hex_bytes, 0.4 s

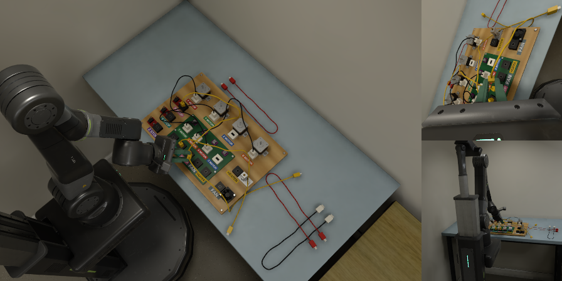R -164 1119 393, 63 75 21, -29 48 -83, 13. Base. Camera 1237, -7 93 37, 100 7 0

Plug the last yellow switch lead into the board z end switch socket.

5936D37EE92C724293FFF800800800
